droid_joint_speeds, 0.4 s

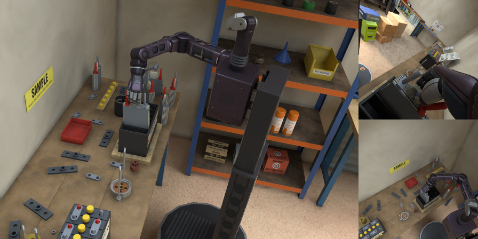R joints 89 19 -89 92 115 -63 -46, 430 92 1073, 0 0 -100, -38 92 0, 6, tips 12 31 104, 17 50 105, 2 48 105, -11 47 102, -23 45 92. Torso joints 741. Base. Camera -167 1325 2011, 24 -77 -59, -91 -39 13

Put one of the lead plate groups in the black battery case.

[-0.05, -0.01, -0.02, -0.03, -0.03, 0.02, -0.04, 1.00, 0.000, 0.000, 0.000, 0.000, 0.000, 0.000, 0.000, 0.000, 0.000, 0.000, 0.000, 0.000, 0.000, 0.000, 0.000, 0.000, 0.000, 0.000, 0.000]
